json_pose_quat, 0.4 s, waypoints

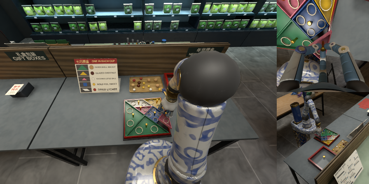R 376 -44 123, 0 0 -100, -33 -95 0, 9, tips 0 -12 145, 11 6 145, -11 6 145. Base. Camera 18 147 750, 65 -3 -76, -5 -100 0
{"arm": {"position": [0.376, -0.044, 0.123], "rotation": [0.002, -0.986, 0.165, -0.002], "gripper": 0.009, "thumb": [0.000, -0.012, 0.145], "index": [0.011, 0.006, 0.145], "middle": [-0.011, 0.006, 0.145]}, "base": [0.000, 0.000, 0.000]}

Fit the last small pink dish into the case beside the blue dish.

{"arm": {"position": [0.377, -0.043, 0.102], "rotation": [-0.004, -0.987, 0.161, 0.007], "gripper": 0.000, "thumb": [0.000, 0.003, 0.137], "index": [-0.007, -0.004, 0.133], "middle": [0.008, -0.005, 0.132]}}
